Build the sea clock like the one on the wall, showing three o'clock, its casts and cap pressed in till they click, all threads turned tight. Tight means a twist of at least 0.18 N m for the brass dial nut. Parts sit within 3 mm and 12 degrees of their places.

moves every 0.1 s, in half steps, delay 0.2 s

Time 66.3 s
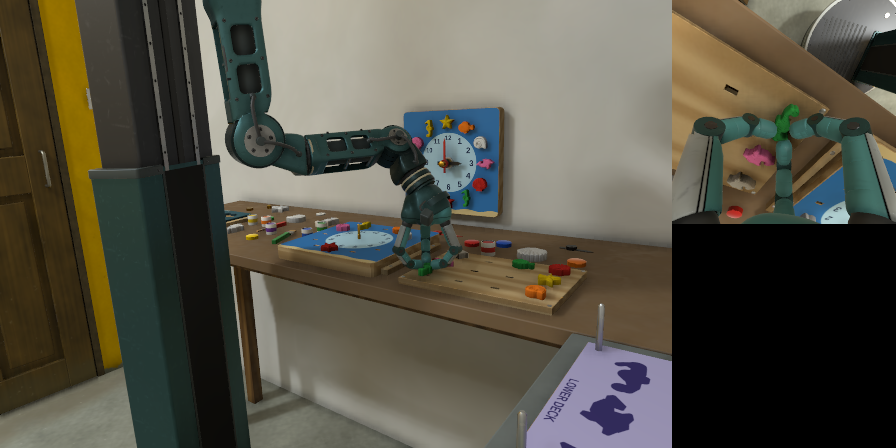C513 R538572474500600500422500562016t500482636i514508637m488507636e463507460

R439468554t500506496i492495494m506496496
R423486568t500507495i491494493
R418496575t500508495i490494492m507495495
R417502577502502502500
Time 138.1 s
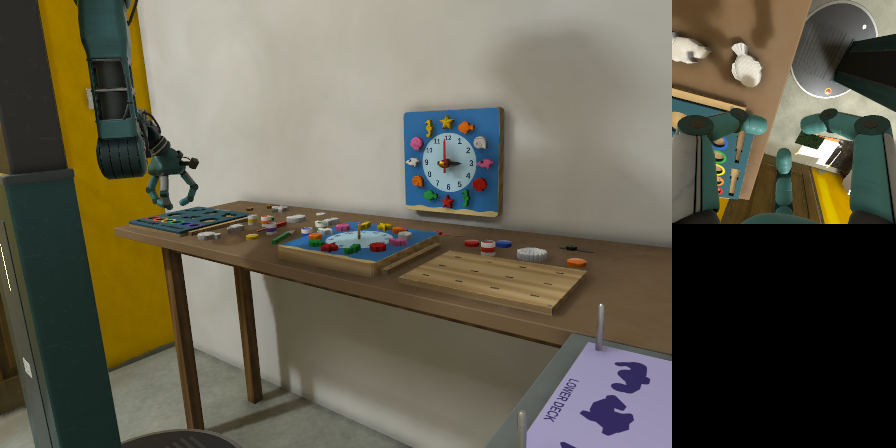C513 R383554575500600500423500437042t500471636i525515637m475515637e388513500

B553504565
B547504557
B540503549
B532503539
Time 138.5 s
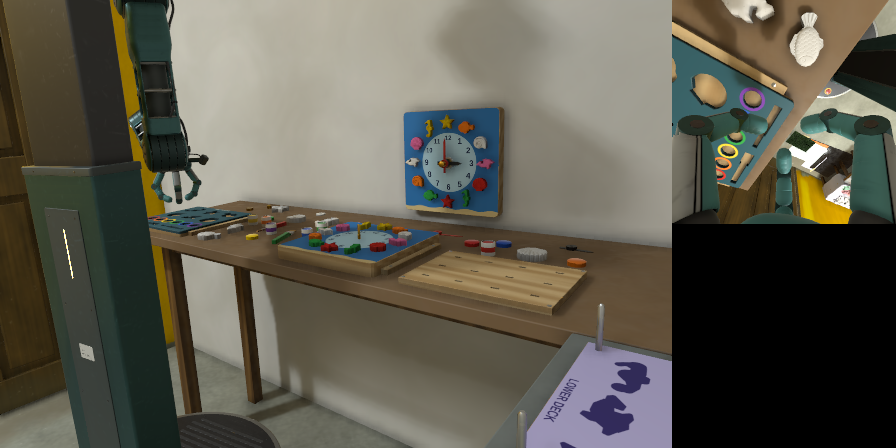C513 R381554595500600500438500422042t500471636i525515637m475515637e401513523

R500498498 B524502528
B515502517
hold
hold
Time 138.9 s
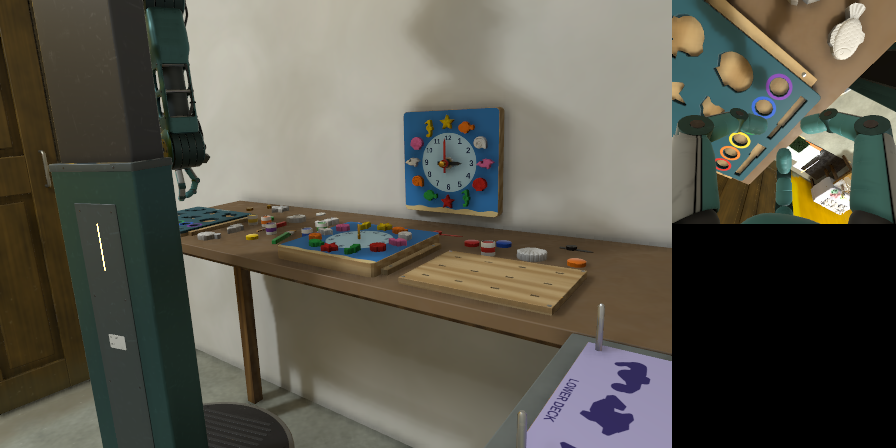C513 R378554606500600500447500415042t500471636i525515637m475515637e407513538

hold
hold
hold
hold
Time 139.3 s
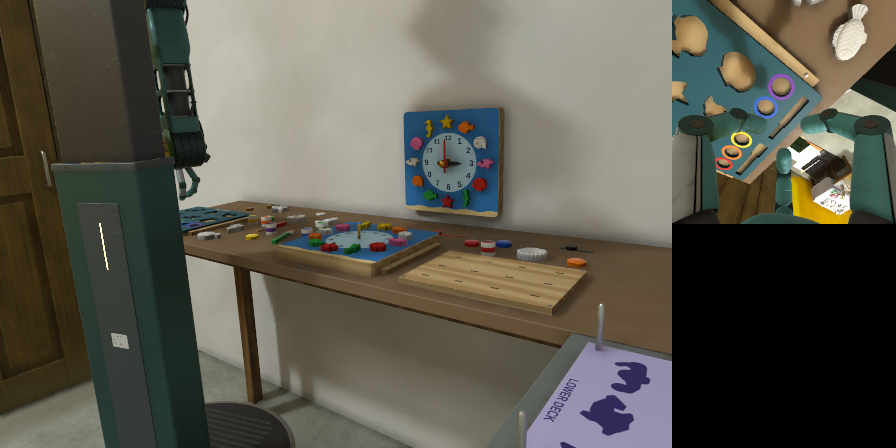C513 R378554605500600500447500415042t500471636i525515637m475515637e407513540

hold
hold
R502500498
hold
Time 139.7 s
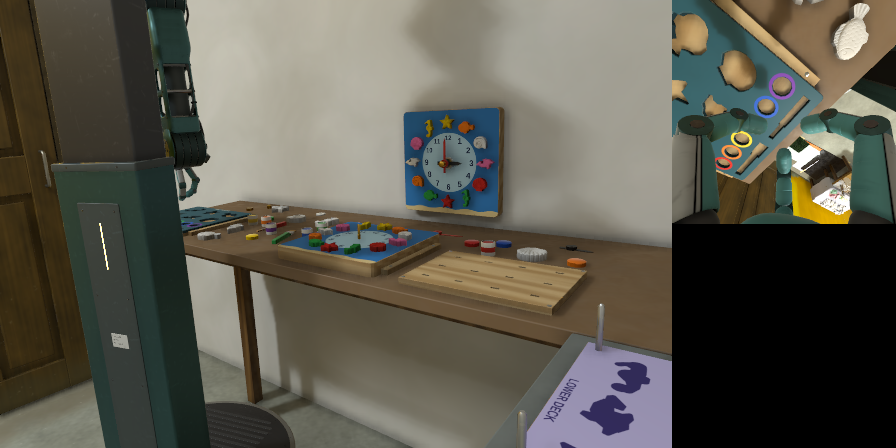C513 R378554606500600500447500415042t500471636i525515637m475515637e407513540

hold
B500500500
R500498500e498510502
Re497518505
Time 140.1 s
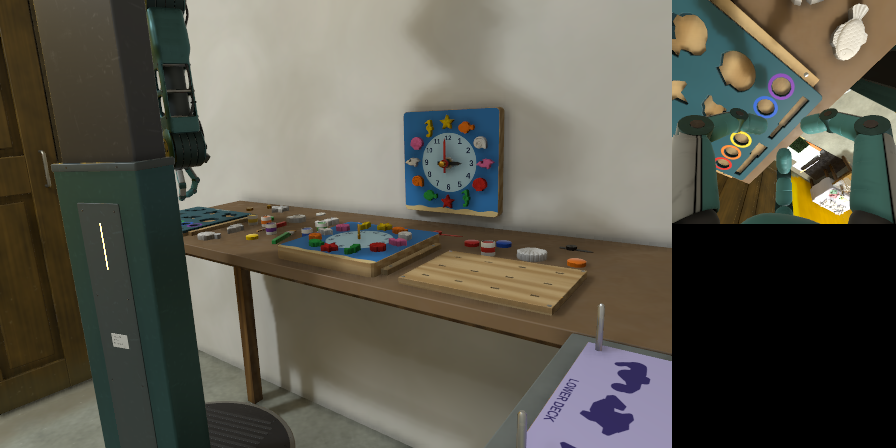C513 R378554606500600500447500415042t500471636i525515637m475515637e407513539

R500500500e497520507
Re497512505
hold
hold
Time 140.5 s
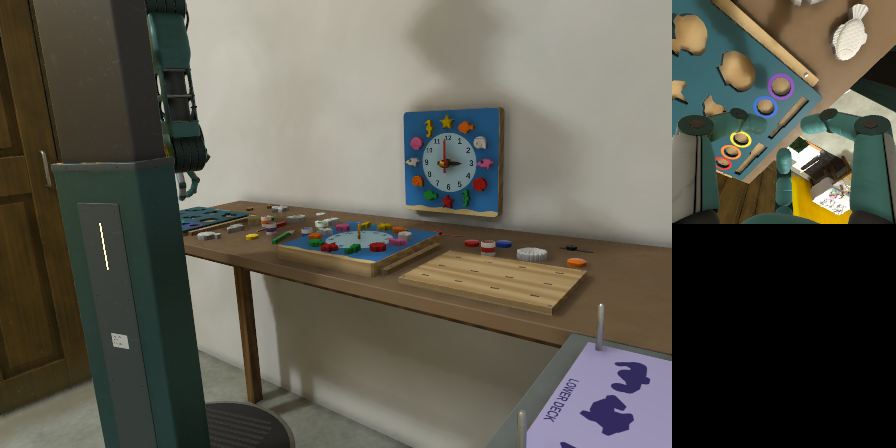C513 R378554606500600500447500415042t500471636i525515637m475515637e407516540

R521502505500508500500
R546506511500516500500
R578508521500526500500
R599510528500532500500
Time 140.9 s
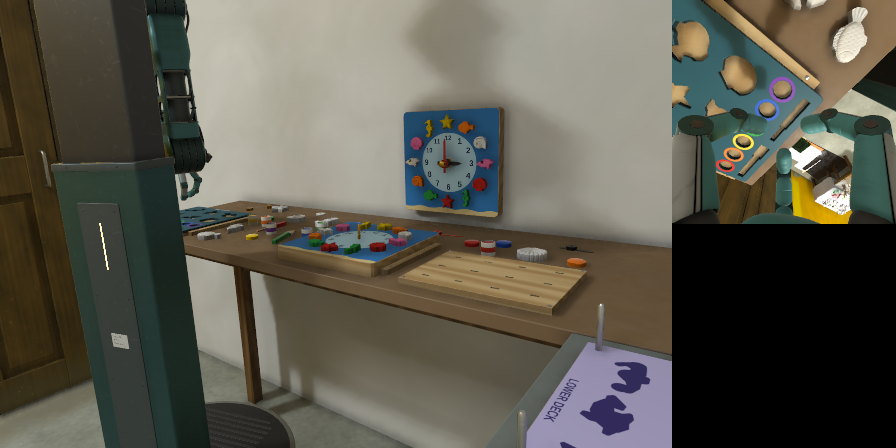C513 R381555606500600500444500417042t500471636i525515637m475515637e406517540

R612512530500536500500
R614512529500538498500
R614510529500538498500
R612510532502538498500
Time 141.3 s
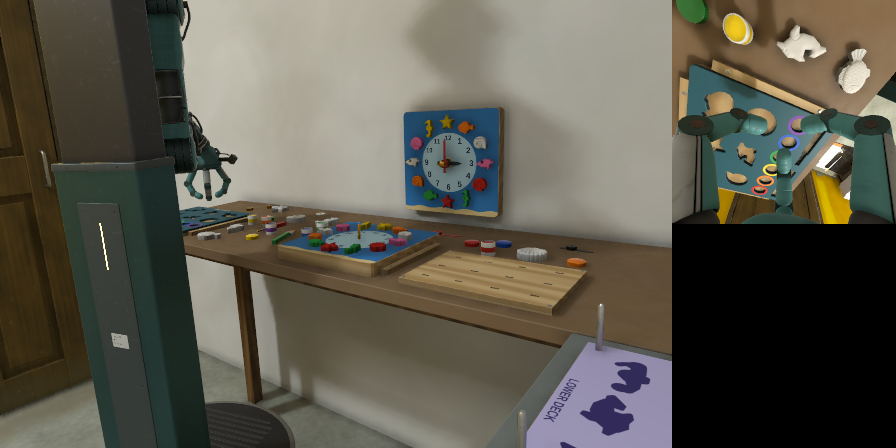C513 R401557612499600500427499432042t500471636i525515637m475515637e403517538

R614512531502536498500
R614512531500536498500
R614510531500538498500
R614510531499538496500
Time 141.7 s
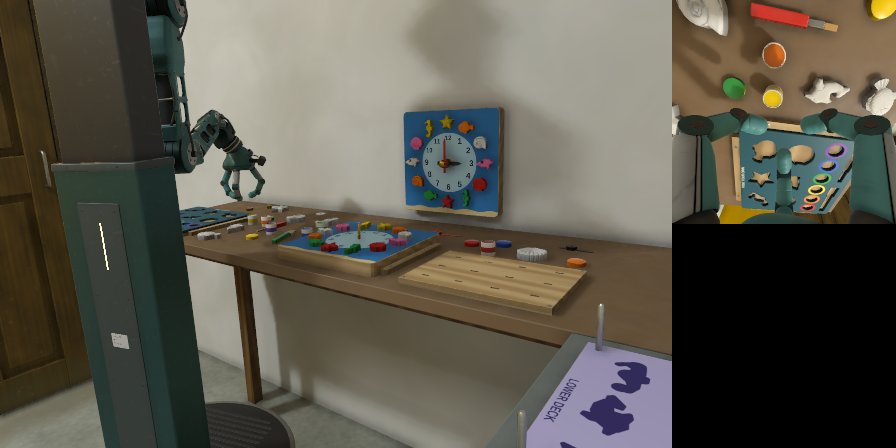C513 R425559618499600500411499454042t500471636i525515637m475515637e399517545

R614510531499538496500
R612510532500538498500
R612510532502538498500
R614510531502538498500
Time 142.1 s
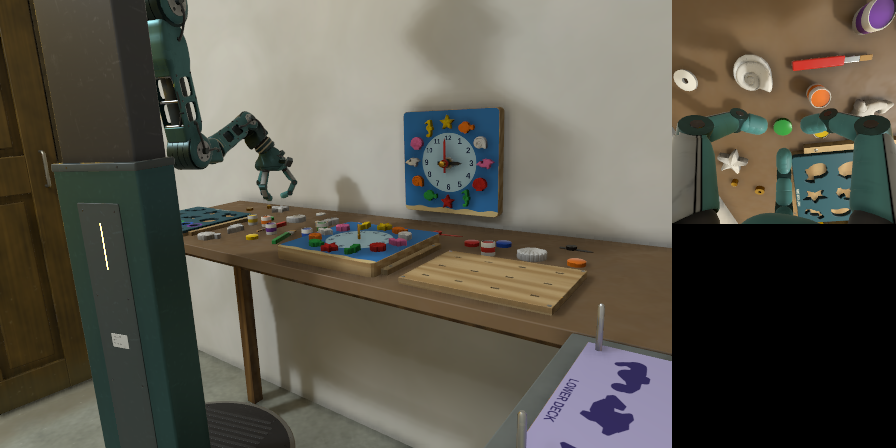C513 R448561624499600499402499479042t500471636i525515637m475515637e404517560

R614510531500536498500
R610510530500536498500
R593514525500532498500
R570518520500526498500
